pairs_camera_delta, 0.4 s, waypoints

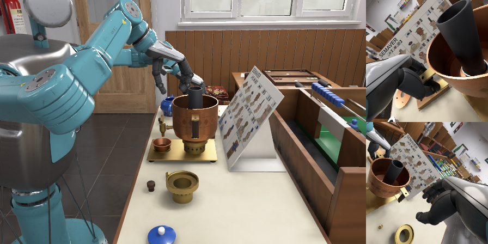R -28 -94 780, 9 90 43, 95 -21 25, 37, tips 15 21 124, 24 73 125, 7 73 125. L 45 -77 1113, 7 93 37, -100 6 5, 16, tips 15 -31 124, 23 -62 125, 6 -62 125. Base. Camera 529, -1 -92 -40

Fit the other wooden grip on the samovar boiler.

R: position x=+0 y=+0 z=+0 grip=+1 thumb thumb_x=+0 thumb_y=+0 thumb_z=+0 index index_x=+0 index_y=+0 index_z=+0 | L: position x=+0 y=+2 z=-2 rotation rx=-0.1 ry=+0.1 rz=+0.0 grip=-15 thumb thumb_x=+1 thumb_y=-11 thumb_z=-3 index index_x=-1 index_y=+7 index_z=-2 middle middle_x=+0 middle_y=+4 middle_z=-1 | base forward=+0 left=+0 turn_left=+0.0
